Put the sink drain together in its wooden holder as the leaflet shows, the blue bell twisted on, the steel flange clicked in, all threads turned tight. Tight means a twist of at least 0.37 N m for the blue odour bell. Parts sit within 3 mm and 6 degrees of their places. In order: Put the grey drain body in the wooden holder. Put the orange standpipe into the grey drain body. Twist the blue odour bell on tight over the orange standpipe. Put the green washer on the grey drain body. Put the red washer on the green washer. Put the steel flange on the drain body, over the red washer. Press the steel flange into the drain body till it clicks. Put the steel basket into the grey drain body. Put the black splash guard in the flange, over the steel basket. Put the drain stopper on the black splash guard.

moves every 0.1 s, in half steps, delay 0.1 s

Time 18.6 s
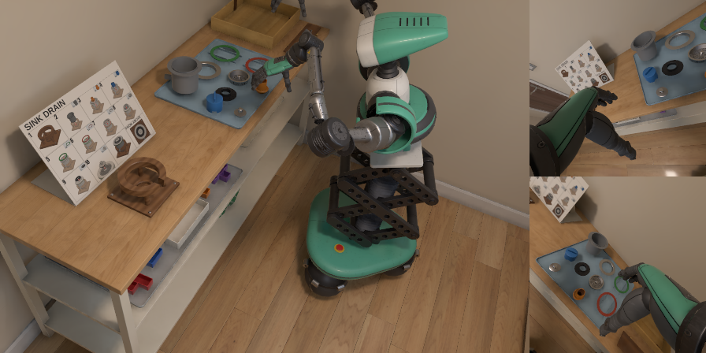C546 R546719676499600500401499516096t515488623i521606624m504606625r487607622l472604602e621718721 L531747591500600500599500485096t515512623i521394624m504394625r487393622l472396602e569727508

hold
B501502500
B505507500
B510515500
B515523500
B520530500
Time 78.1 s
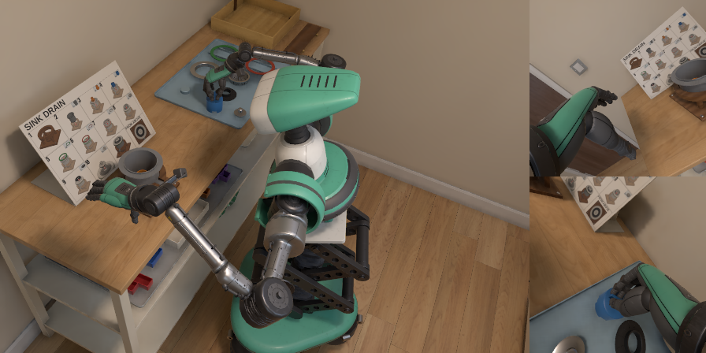C546 R480792632497600496400496492003t515536625i521554626m504555625r487554622l472551610e588753634 L431744448471594518581534452096t515512623i521394624m504394625r487393622l472396602e525747387

R498482501i499494498m501495498
R497460499i500493497m500495498
R494442483500496500500t500511496i500492497
R485434459500490500500
R472438431500482500500
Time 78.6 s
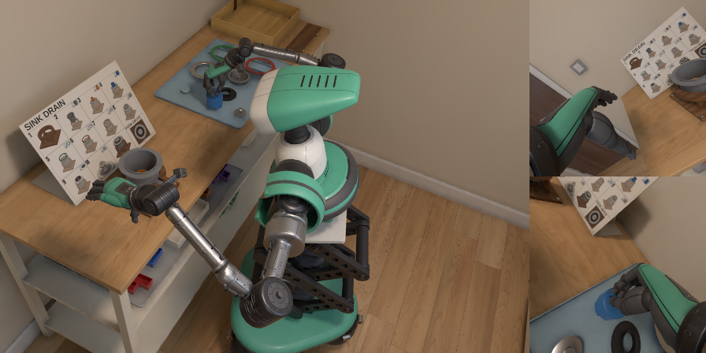C546 R479786631497600496400496491001t516538625i521555625m504554626r487553621l472550610e587753635 L431744448471594518581534452096t515512623i521394624m504394625r487393622l472396602e525747387

R462450412500476500500
R459460400500474500500
R459466395500474500500
R459466395500474500500
R458466398500472500500
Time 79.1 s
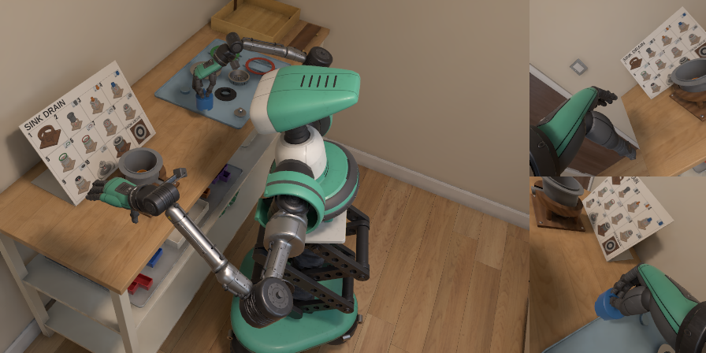C546 R471773610498600496404497472001t516538624i521555625m504554626r487553621l472550610e572750639 L431744448471594518581534452096t515512623i521394624m504394625r487393622l472396602e525747387

R458464398500472500500
R458464398498474501500
R457464396498474501500e404472493
R458466398498474501500e405468486
R458464398500474500500e402466476
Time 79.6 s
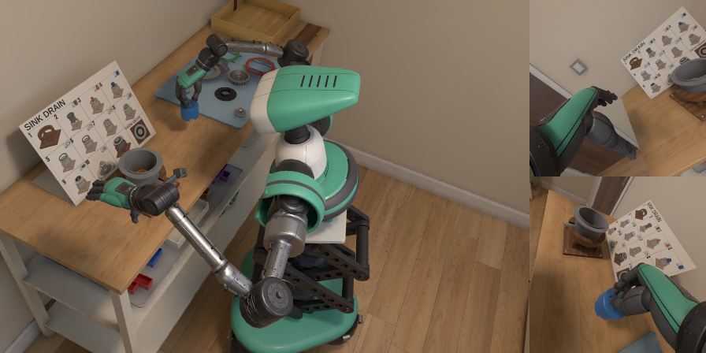C546 R460765584499600495413497450001t516538624i521555625m504554626r487553621l472550610e549745640 L431744448471594517581534452096t515512623i521394624m504394625r487393622l472396602e525746386

R458468398500474500500e400472468
R457464396498472501500e403470460
R457466396498472501500e406472452
R459470395499472503500e409472444
R456476394499472503500
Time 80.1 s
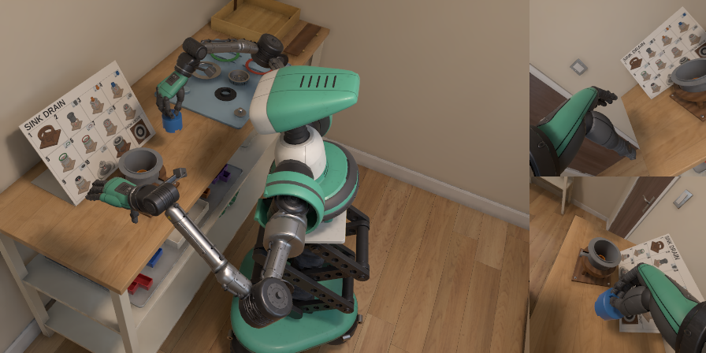C546 R450756558501600495428497431001t516538624i521555625m504554626r487553621l472550610e524737631 L431744448471594518581534452096t515512623i521394624m504394625r487393622l472396602e525747387

R456486394498470501500
R456492394498470501500
R457498396498470501500e426494418
R459500400498472501500e435490414
R467508416501478502500
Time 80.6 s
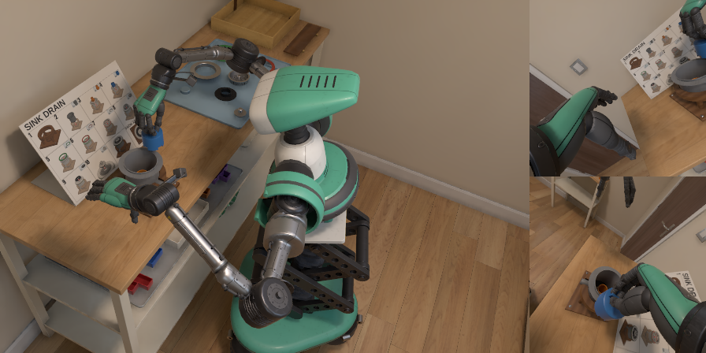C546 R439753531502600495448497415001t516538624i521555625m504554626r487553621l472550610e502733612 L431744448471594517581534452096t515512623i521394624m504394625r487393622l472396602e525747387

R475516439501488502500
R486518467
R494510487498500501500
hold
hold
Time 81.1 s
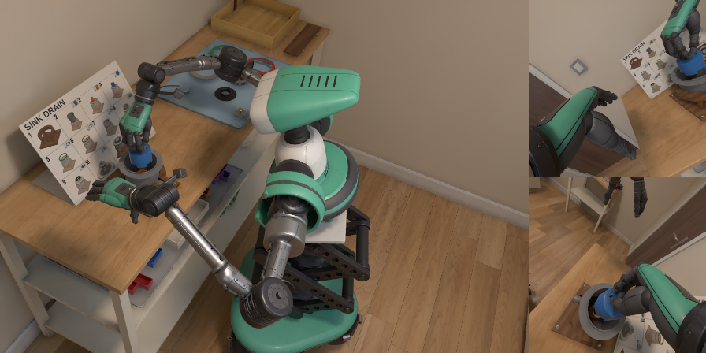C546 R433756517502600496457497410001t516538624i521555625m504554626r487553621l472550610e495733600 L431744448471594518581534452096t515512623i521394624m504394625r487393622l472396602e525747386

hold
R499512503501500502500
R497528504
R497544504
R497550504
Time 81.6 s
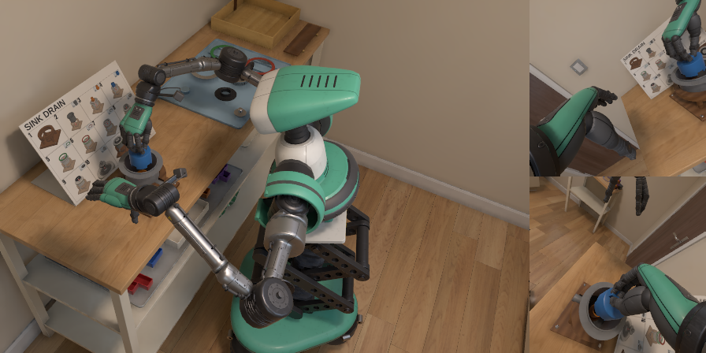C546 R433758517501600496457497410001t516538624i521555625m504554626r487553621l472550610e495734601 L431744448471594518581534452096t515512623i521394624m504394625r487393622l472396602e525747386

R499558503
R501562502e505522515
R502560499
R502554499
R502544499
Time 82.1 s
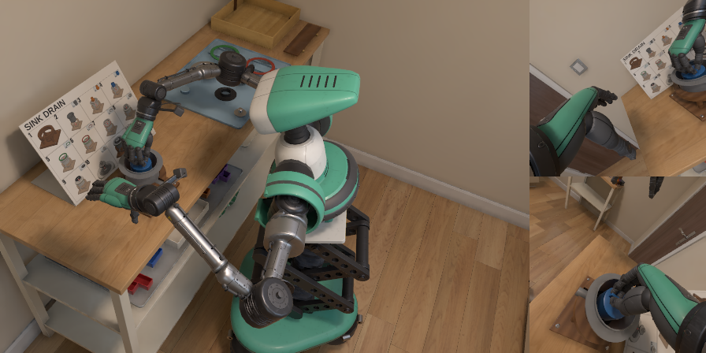C546 R432773518501600496457497410001t516538624i521555625m504554626r487553621l472550610e495740603 L431744448471594518581534452096t515512623i521394624m504394625r487393622l472396602e525747387

R501536502
R500526500
R500518500
R502510499
hold
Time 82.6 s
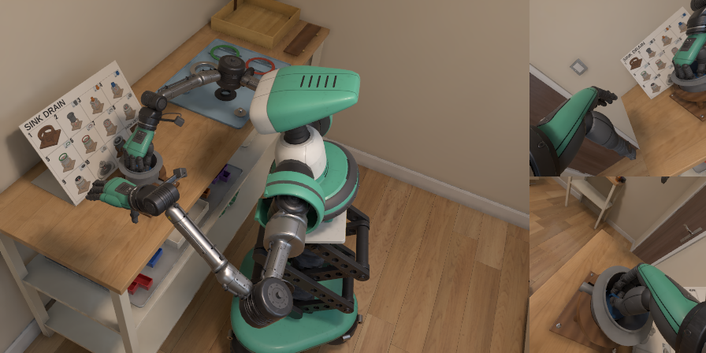C546 R432781518501600496457497410001t516538624i521555625m504554626r487553621l472550610e495745604 L431744448471594518581534452096t515512623i521394624m504394625r487393622l472396602e525747387

hold
R500500500t501517494i499490496m500494498r501498500
R500500500500502500500t504534483i498480491m501489495r501496499
R500502500501508502500t508550465i497471483m501484491r501494497
R499502498501518502500t509553459i497469481m501483490r501493497
R499502498500526500500i497468481m501482490r501493497l500499500
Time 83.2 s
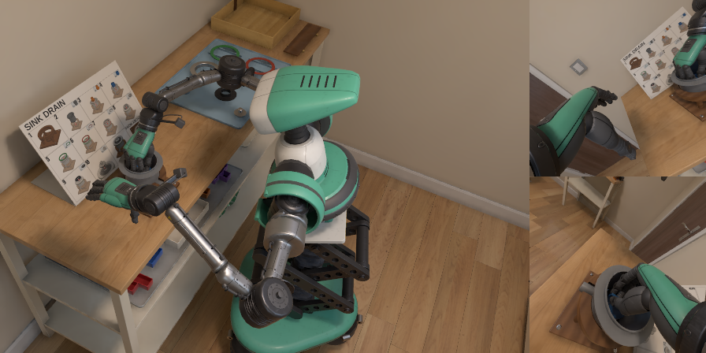C546 R432782518500600496454497411000t517539624i522554625m505553625r488552621l472550610e495745605 L431744448471594518581534452096t515512623i521394624m504394625r487393622l472396602e525747387

R498502496500534500500i497468480r501494497
R496502497500540500500i497467480
R496502497500542500500i498466479m502483490
R497502499502540499500
R497502499502540499500
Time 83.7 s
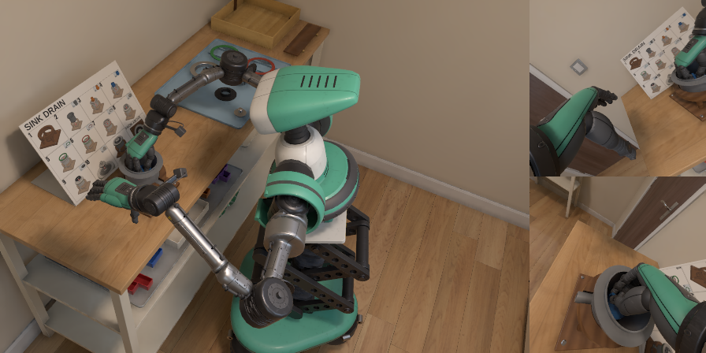C546 R431782517499600495429496430000t517540624i521555625m503552625r488550620l472550610e496741606 L431744448471594518581534452096t515512623i521394624m504394625r487393622l472396602e525747387

R497502499502540499500
R497502499501542502500
R496502500501542502500
R496502500502540499500
R496502500502540499500
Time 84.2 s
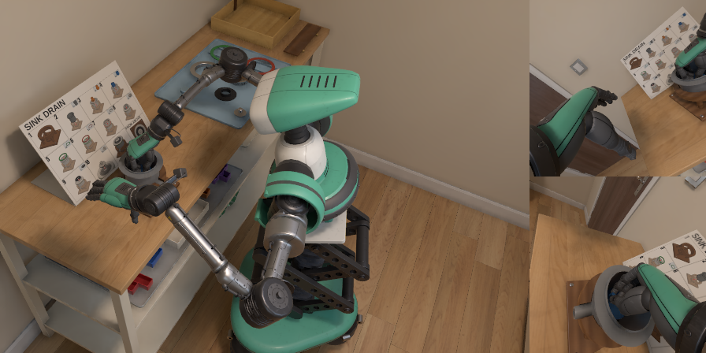C546 R430782517497600495409496458000t517540624i521555625m504552625r488550620l472550610e496736604 L431744448471594518581534452096t515512623i521394624m504394625r487393622l472396602e525747387

R496502500502542499500
R496502500500542500500
R496502502500540500500
R496502502502540499500t506551461r500496499
R496502502502542499500
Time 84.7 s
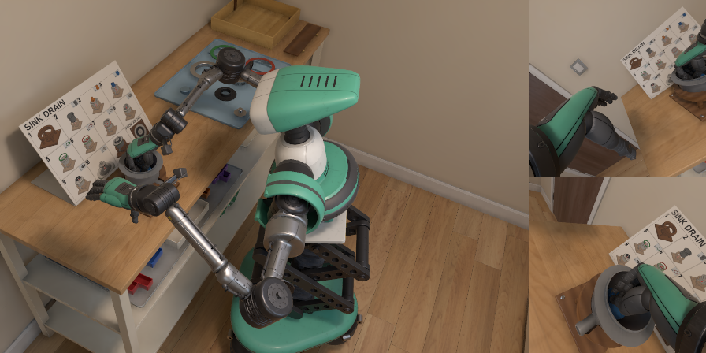C546 R429782517496600496400496492000t517540624i521555625m504552625r488550620l472550610e494734598 L431744448471594518581534452096t515512623i521394624m504394625r487393622l472396602e525747387

R496502502502542499500
R496502502502542499500r501494497
R495502503502542499500
R495502504500542500500
R495502504500542500500
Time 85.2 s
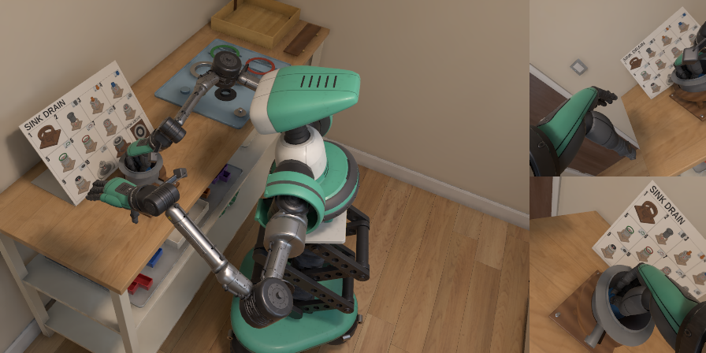C546 R428783517495600498404496527000t516539624i521553625m504553626r487552622l472550610e490732590 L431744448471594518581534452096t515512623i521394624m504394625r487393622l472396602e525747387

R495502504500542500500t508552460i498469480r502491496
R496502506502542499500
R496502506499542498500
R496502506499542498500
R498502505500534500500i498471482r502489495
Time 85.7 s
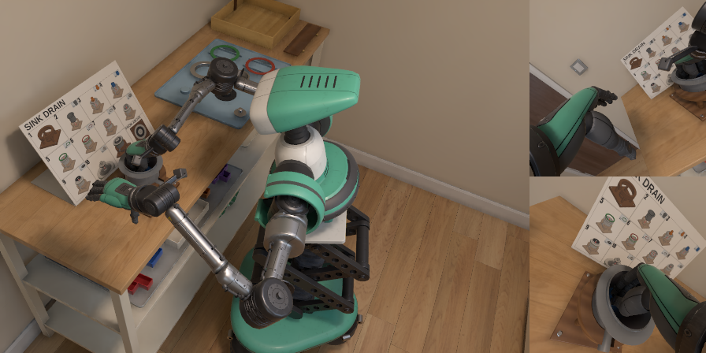C546 R427783517495600499418496558000t514538624i521552625m504553626r487554622l472550610e488733581 L431744448471594518581534452096t515512623i521394624m504394625r487393622l472396602e525747387

R498502505500524500500
R501502506500516500500i498473483r502487494
R499502507499516498500
R499504507499516498500
R499502507500518500500t512554459i498475484r501486493
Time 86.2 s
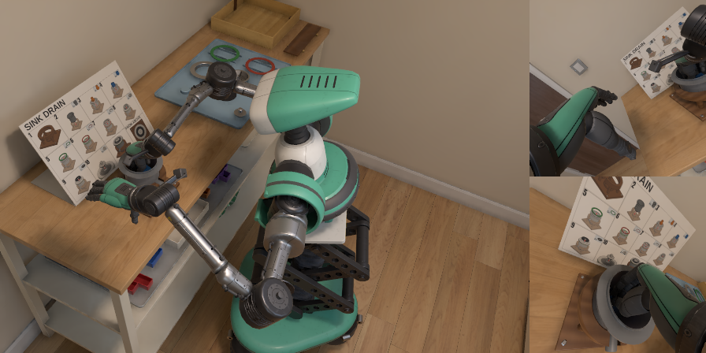C546 R427783517495600500429496570000t513537624i521550624m504553626r488557623l472550610e487733575 L431744448471594518581534452096t515512623i521394624m504394625r487393622l472396602e525747386

R501502506500516500500
R501504506500514500500
R502504508499514498500i498477486
R502502508499514498500
R502504508499514498500
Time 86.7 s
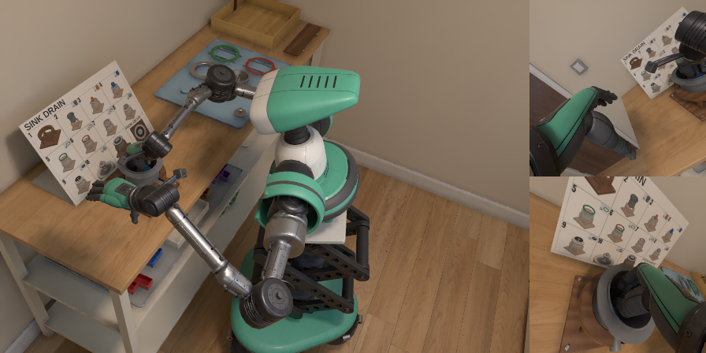C546 R427783517495600501436496577000t511536624i521548623m504554626r487559623l472550610e487734572 L431744448471594518581534452096t515512623i521394624m504394625r487393622l472396602e525747386

R502504508500514500500t514555459i498479487r502484492
hold
hold
R503504507499492498500t512547473i499485492m501486493r501488495
R505504506499476498500t504518495i499495498m500495498r500496499
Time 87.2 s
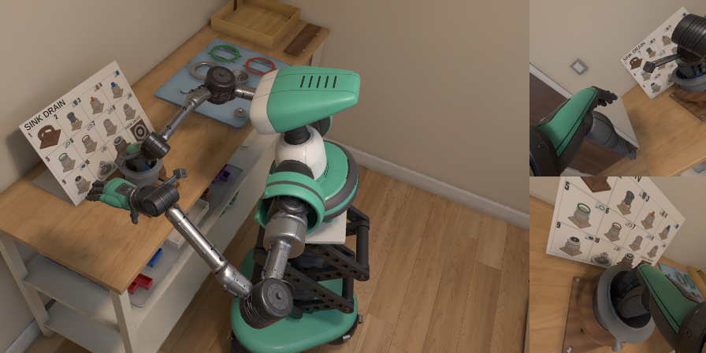C546 R427783517495600501440496580000t511536624i521548623m504554626r487560623l472550610e486734571 L431744448471594518581534452096t515512623i521394624m504394625r487393622l472396602e525747387

R506504504499468498500t500499500i501500500m500501500r500501500l500501500
R506504504499466498500t499499500i501500499r500502500l500502500
R506502504499470498500t498498499i500500499m500502500r500504500l500503500
R505500502499474498500t497498499i499500499m500502500r500504500l500503500
R504490500500478500500t498495500i500504500m500507500r500506500l500506500
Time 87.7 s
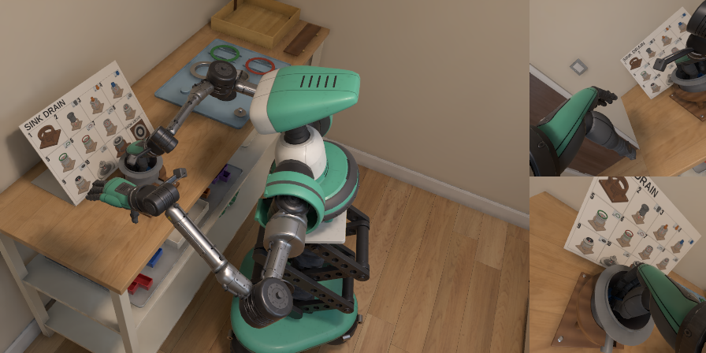C546 R427783518495600499421496561005t512534624i521552624m504555626r487561622l472552610e487734579 L431744448471594518581534452096t515512623i521394624m504394625r487393622l472396602e525747387

R504474498500480500500t501489500i500513500m500513499r500511500l500515500e509480520
R504452498499476498500t503493500i500516500m500510499r500510499
R504438498499468498500t503497500i500511501
R504434498499462498500i500503501r500502499l500505500
R504438500500464500500r500497500
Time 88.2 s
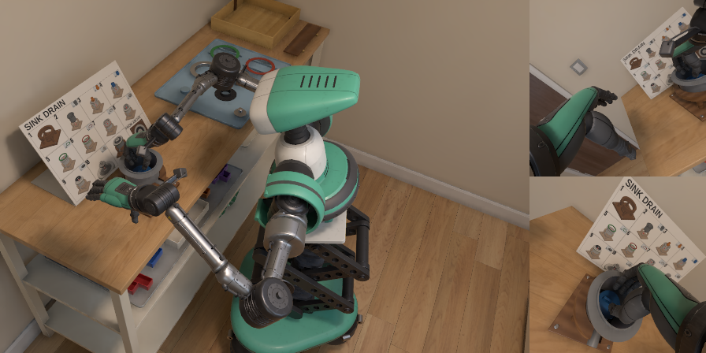C546 R428773517495600499409496542027t514526624i521568625m504567625r487572621l472567610e489730584 L431744448471594518581534452096t515512623i521394624m504394625r487393622l472396602e525747387

R504460500500476500500t501501500r500495500
hold
hold
hold
hold
hold
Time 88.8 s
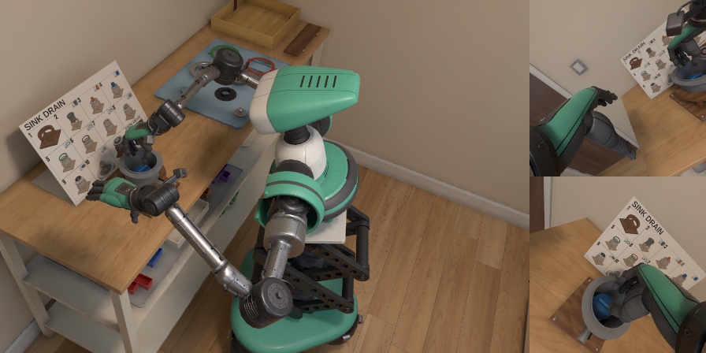C546 R429766517496600498404496529025t515527624i521567625m504567625r487567621l472569610e491728588 L431744448471594518581534452096t515512623i521394624m504394625r487393622l472396602e525747387

Rt500496501i500506501m500496498r500499500
Rt500484503i498519503m501484486r501488493l502495498
Rt500471501i496531501m502477469r502475476l505479488
Rt501467498i495531497m502482457r503474455l507469469
Rt500476496m501493466r502485457l505478459
Rt500487497r501497474l501492468
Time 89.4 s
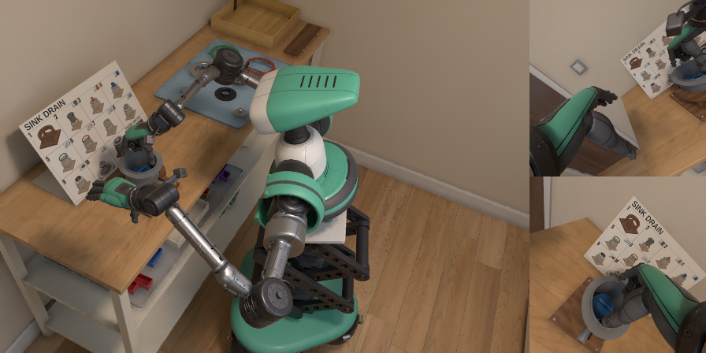C546 R429766517496600498404496529061t515496625i517600626m506543586r490539585l479541588e491728588 L431744448471594518581534452096t515512623i521394624m504394625r487393622l472396602e525747387

Ri499504499m500500494r500503491l500500481
Rr500501496l501500495
Rr500501496l500500496
R502498504t500503501i499493502
R507496519t500508502i500487502
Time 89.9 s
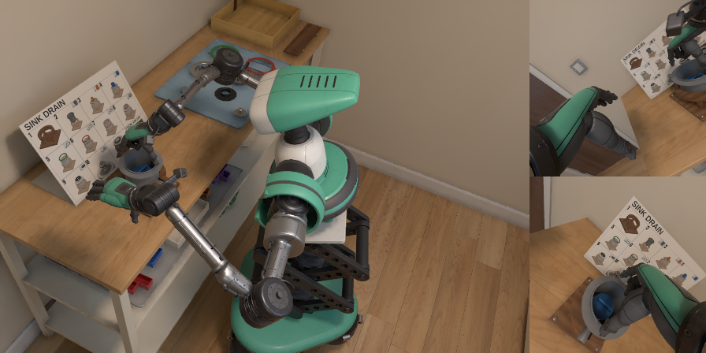C546 R429766517496600498404496529072t515487623i515605624m506543575r490540567l479539561e491728588 L431744448471594518581534452096t515512623i521394624m504394625r487393622l472396602e525747387

R514490542500502500500t500511501i500484498
R522486569500504500500t500512500i500489495e527494562
R530482590499506498500t500509498i500491488e538490575
R535480601499506498500t500509493i501489484
R536478604499506498500t500512486i501489488
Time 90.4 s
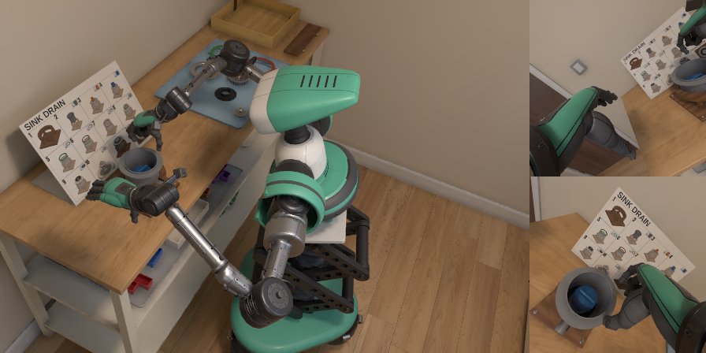C546 R434763532496600498405497532045t515503623i515583617m506543575r490540566l478539560e496727599 L431744448471594518581534452096t515512623i521394624m504394625r487393622l472396602e525747387

R535476605502506499500t501511485i502490494
R535478605501506497500t501511489i501491499
R535478605501506497500t501511495i500495500e567508570
R536480607501506497500i500499500e570508564
R536482607502506499500t500506498i501491497m500500498r500500499l501500498e575510560
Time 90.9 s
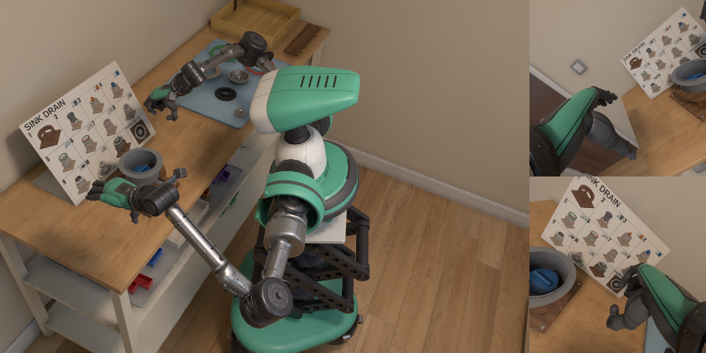C546 R442758559496600498407497536020t516521607i517569608m506543575r490540566l478539560e511729619 L431744448471594518581534452096t515512623i521394624m504394625r487393622l472396602e525747387

R537488606501506497500t500497499i500498500m500500499r500500501l501500500
R536496607501508497500t500499500r500500501
R536504607t500504499i500498499r499500500l500501500
R535514605500506500500t502516495i503486493m500500498r500500497l500500498
R536522604500506500500t501502500i500502500m500500501r499500500l500500499
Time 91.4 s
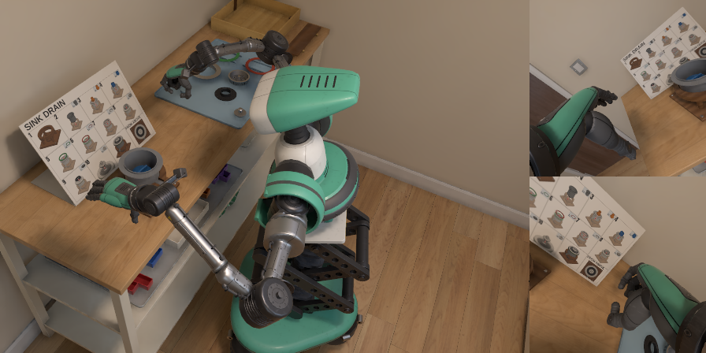C546 R451757586497600499409498541013t516526606i518565606m506543574r490540566l479539560e530734633 L431744448471594518581534452096t515512623i521394624m504394625r487393622l472396602e525747387

R536528603501508497500r500500501l500500501
R534530604501506497500l500500501
R534532604501506497500
R536532603500506500500
R535532601500506500500
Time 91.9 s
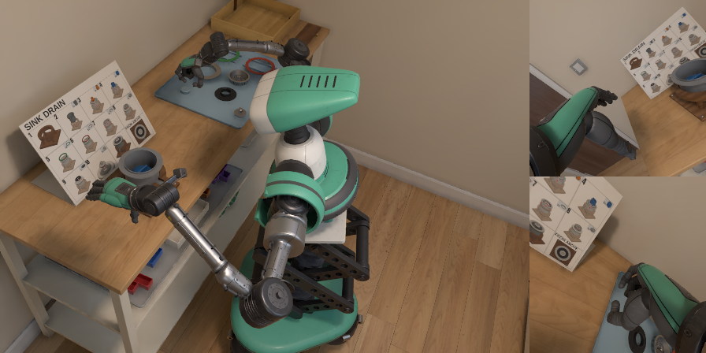C546 R460764612498600499411499546015t517526606i517568607m506543574r490540566l478539560e551744640 L431744448471594518581534452096t515512623i521394624m504394625r487393622l472396602e525747387

R536532603500506500500
R534532604502506499500
R534532604502506499500
R535532601502506499500e549522492
R536532603500508500500e544522490 Le500500500
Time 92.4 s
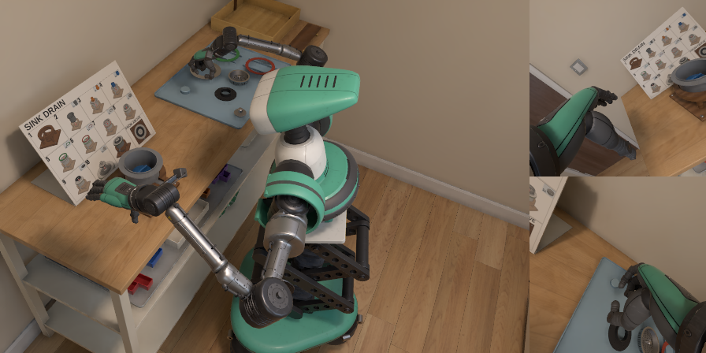C546 R468773638498600499414499551015t518526606i517568607m506543574r490540566l478539560e569750640 L431744448471594518581534452096t515512623i521394624m504394625r487393622l472396602e525747387

R534532604500508500500
R534528604500506500500
R537536602501506497500
R535532601502506499500
R533532602502506499500
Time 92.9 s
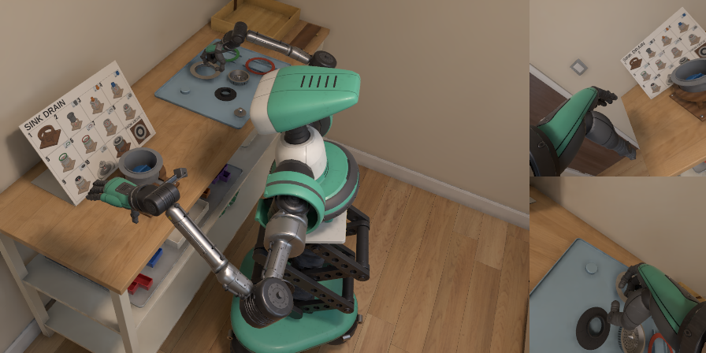C546 R477781664499600499417500556015t518526606i517568607m506543574r490540566l478539560e579753638 L431744448471594518581534452096t515512623i521394624m504394625r487393622l472396602e525747387

R534532604500506500500e506506499
R536532603500506500500e499506503
R536532603500506500500e494504501
R535530601502506499500e487498506
R533532602502506499500e478496506
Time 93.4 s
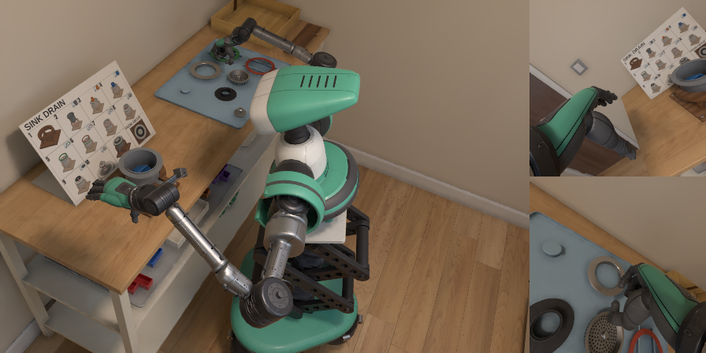C546 R486789690499600499420500560015t517526606i517568607m506543574r490540566l478539560e579754637 L431744448471594518581534452096t515512623i521394624m504394625r487393622l472396602e525747387

R533530602502506499500e472494507
R535532601502508499500
R533530597
R530526590503506501500
R523520571
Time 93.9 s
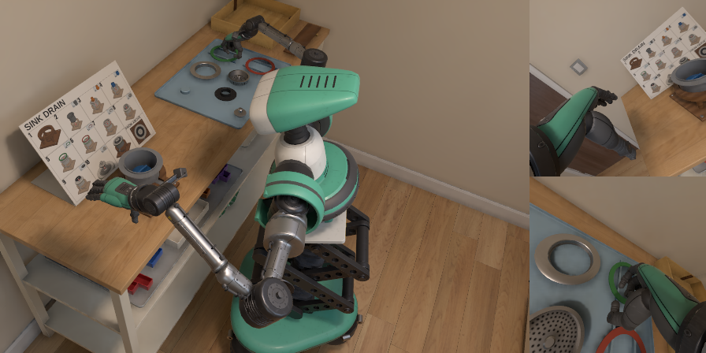C546 R494797716500600499423501564015t517526606i517568607m506543574r490540566l478539560e571752640 L431744448471594518581534452096t515512623i521394624m504394625r487393622l472396602e525747387

R515514550502504499500
R506508526
hold
hold
R500498500
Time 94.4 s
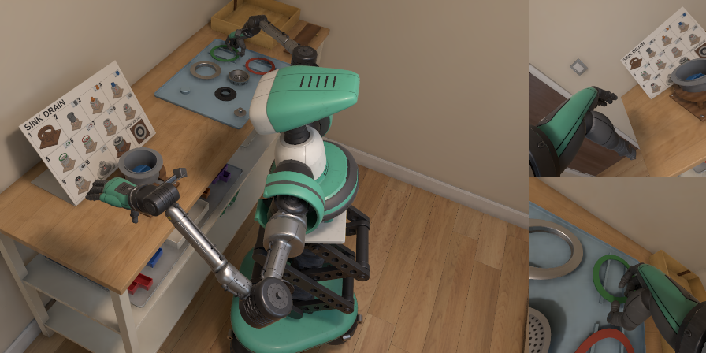C546 R497800725500600500424501565015t517526606i517568607m506543574r490540566l478539560e562751641 L431744448471594518581534452096t515512623i521394624m504394625r487393622l472396602e525747387

hold
hold
R498510496
R500520496501500502500
R500528496
R502528499
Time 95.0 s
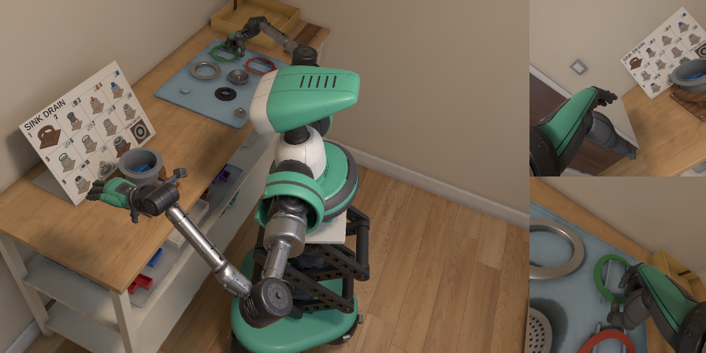C546 R497802724500600500424500565015t517526606i517568607m506543574r490540566l478539560e563751641 L431744448471594518581534452096t515512623i521394624m504394625r487393622l472396602e525747387

R502524499
R502518499
R499510498
R500502500
hold
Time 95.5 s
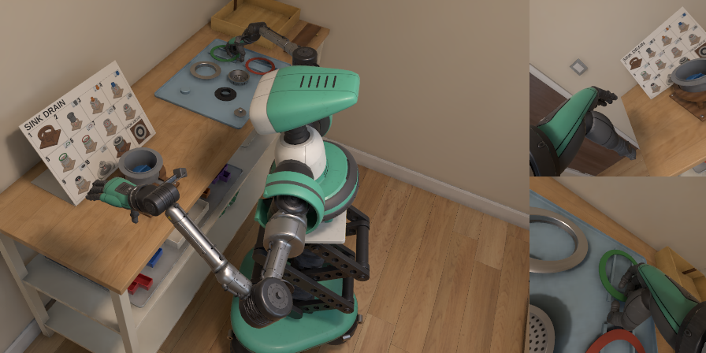C546 R497807724500600500424500565015t517526606i517568607m506543574r490540566l478539560e563752641 L431744448471594518581534452096t515512623i521394624m504394625r487393622l472396602e525747387

hold
Rt500505500i500496500
hold
Ri500496500
Ri500496500
Rt500501500i501495500
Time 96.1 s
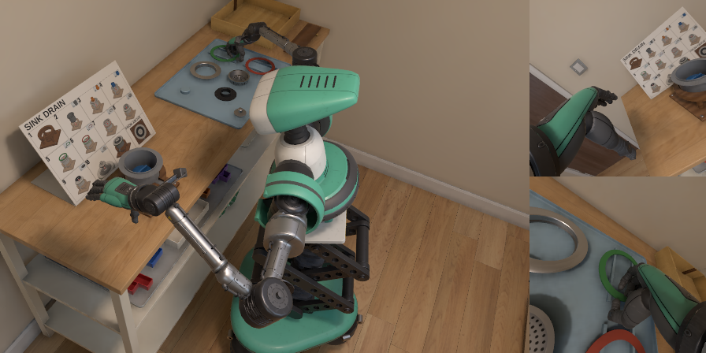C546 R497807724500600500424500565009t518530606i518565607m506543574r490540566l478539560e563752641 L431744448471594518581534452096t515512623i521394624m504394625r487393622l472396602e525747387

Rt500501500
R500500500t500502500i501495500
Rt500503500i500495500
Rt500503500i500495500
Rt500503500i500495500
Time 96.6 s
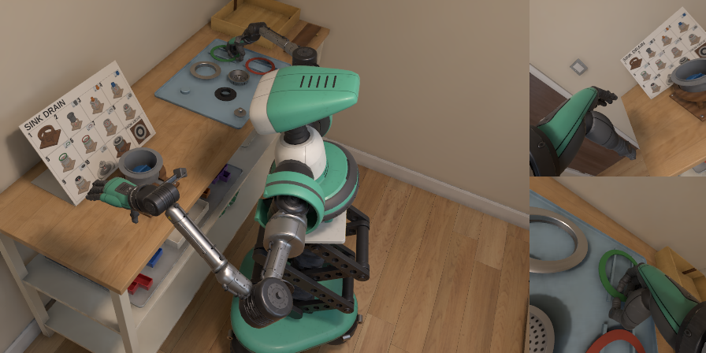C546 R497807724499600500424500566003t517533606i519558608m506543574r490540566l478539560e563752641 L431744448471594518581534452096t515512623i521394624m504394625r487393622l472396602e525747387

Rt500500499i500499499
Rt501502498i501497497m500500498r500500498l500500498
Rt501503497i501496496m500500497r500500497l501500497
Rt501505498i501495498m500500497
Rm500500497r500500497l501501497
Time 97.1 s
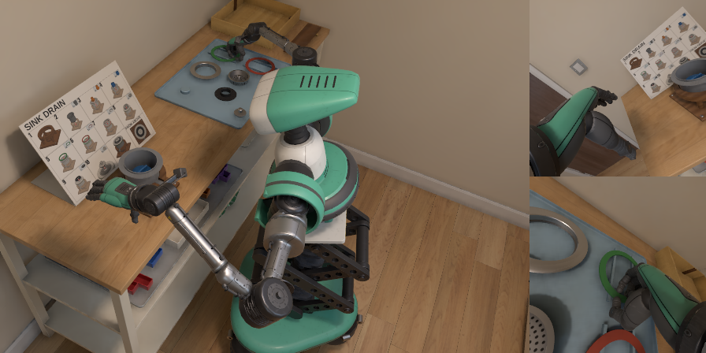C546 R497807724500600500424500565002t518534606i519558608m506543573r490540564l478539558e563752641 L431744448471594518581534452096t515512623i521394624m504394625r487393622l472396602e525747387

Rm500500497r500500497
Rt500504498m500500497l501500498
Ri501495497m500500497r500500497l500500498
hold
Rm500500497r500501497l500500498
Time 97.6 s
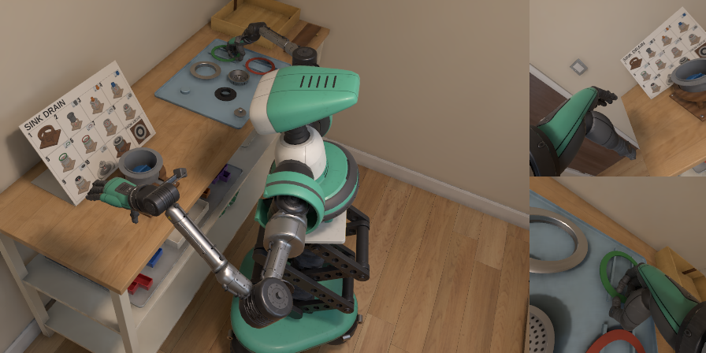C546 R497807724499600500424500565002t518534606i519557608m506543568r490540560l479540554e563752641 L431744448471594518581534452096t515512623i521394624m504394625r487393622l472396602e525747387

hold
Rm500500497r500501498l500501498
R500502500
hold
Rm500501499r500501499l500501499
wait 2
R500498500t499504498m500501499r499501499
R500490500
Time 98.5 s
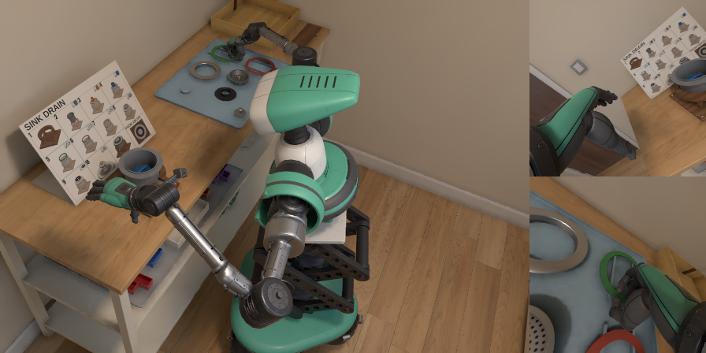C546 R497807724499600500424500566002t518534606i519557608m506544563r490542556l478542551e563752641 L431744448471594518581534452096t515512623i521394624m504394625r487393622l472396602e525747387

R498472496500498500500
R497454488
R491450458499494498500
R483456426499488498500
R477466405500484500500e564512490
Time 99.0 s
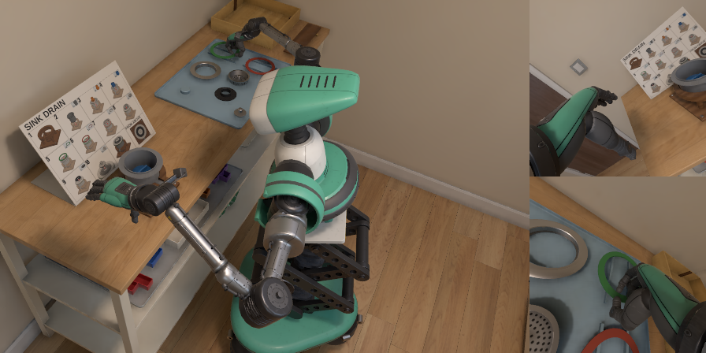C546 R496800721500600500423500564002t517534606i519557608m506545562r490543555l478542551e566751640 L431744448471594518581534452096t515512623i521394624m504394625r487393622l472396602e525747387

R474474395500484500500e558516488
R473478391498484501500e549516488
R472478389498482501500e540510490
R474480389497482499500e531508490
R474480389497482499500e524506491
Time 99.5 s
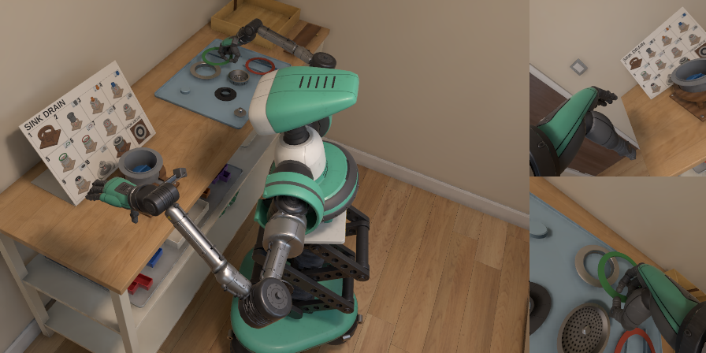C546 R490793695500600501415499553002t517534606i519557608m506545562r490543555l478542551e580754637 L431744448471594518581534452096t515512623i521394624m504394625r487393622l472396602e525747387

R472480389497482499500e517506494
R472478389497482499500e513504494
R472478389498482501500e507502497
R474480390498482501500e502500499
R474478390497482499500e495498503
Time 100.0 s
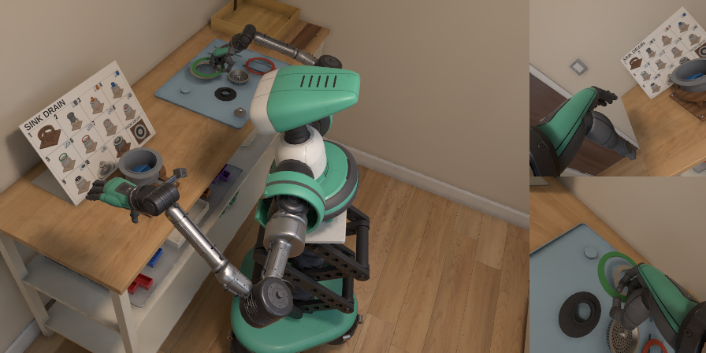C546 R483788668500600501408500540002t517534606i519557608m506545562r490543555l478542551e585756635 L431744448471594518581534452096t515512623i521394624m504394625r487393622l472396602e525747387

R472478389497484499500e487498506
R470478390500484500500
R471480392500482500500
R471478392498482501500
R471478392497484499500
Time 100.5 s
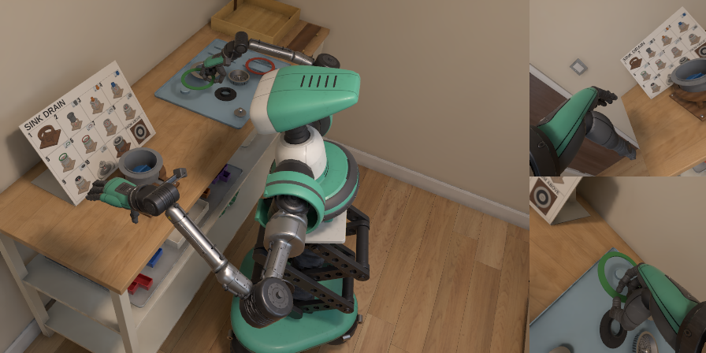C546 R476782640500600501403500526002t517534606i519557608m506545562r490543555l478542551e582754637 L431744448471594518581534452096t515512623i521394624m504394625r487393622l472396602e525747387

R471478392497484499500
R469478393500482500500
R469478393500482500500
R469478393500484500500
R471478392498484501500
